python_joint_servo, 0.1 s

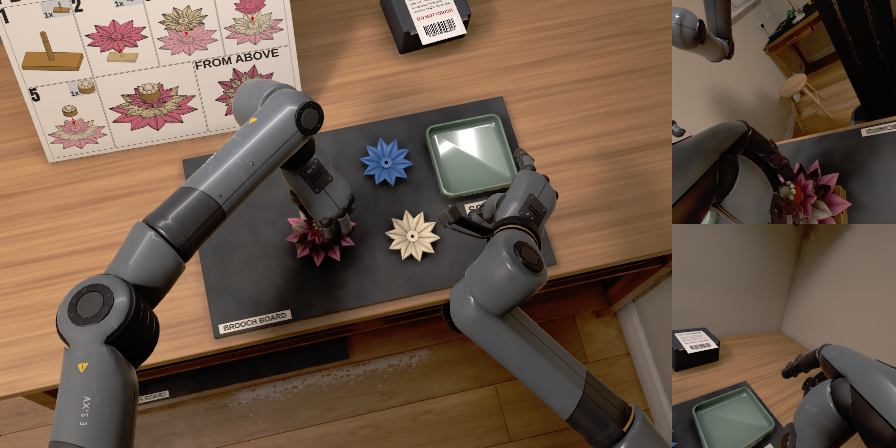R joints 2 49 -21 131 -2 -84 98, 539 -297 177, 43 13 -89, 61 -77 19, 71, tips 17 -13 122, 29 105 124, 6 44 75, -13 40 67. L joints 72 15 -62 52 109 -90 -95, 553 -49 83, -4 -3 -100, 78 63 -5, 20, tips 16 -28 124, 25 -65 125, 6 -64 124, -13 -40 66. Torso joints 687. Camera 128 -9 1280, 33 -5 -94, -12 -99 1
right.servo_j([0.028, 0.850, -0.362, 2.287, -0.039, -1.470, 1.704])
right.gripper.move(0.071)
right.move_thumb(0.017, -0.013, 0.122)
right.move_index(0.029, 0.105, 0.124)
right.move_middle(0.006, 0.044, 0.075)
right.move_ring(-0.013, 0.040, 0.067)
left.servo_j([1.252, 0.265, -1.081, 0.907, 1.903, -1.572, -1.655])
left.gripper.move(0.020)
left.move_thumb(0.016, -0.028, 0.124)
left.move_index(0.025, -0.065, 0.125)
left.move_middle(0.006, -0.064, 0.124)
left.move_ring(-0.013, -0.040, 0.066)
torso.move(0.687)

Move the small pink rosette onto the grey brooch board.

right.servo_j([0.030, 0.849, -0.365, 2.288, -0.040, -1.474, 1.705])
right.move_index(0.029, 0.105, 0.123)
right.move_middle(0.006, 0.043, 0.075)
left.servo_j([1.220, 0.320, -1.074, 1.000, 1.899, -1.505, -1.553])
left.gripper.move(0.005)
left.move_thumb(0.017, -0.032, 0.123)
left.move_index(0.025, -0.062, 0.124)
left.move_middle(0.006, -0.062, 0.124)
left.move_ring(-0.013, -0.040, 0.063)
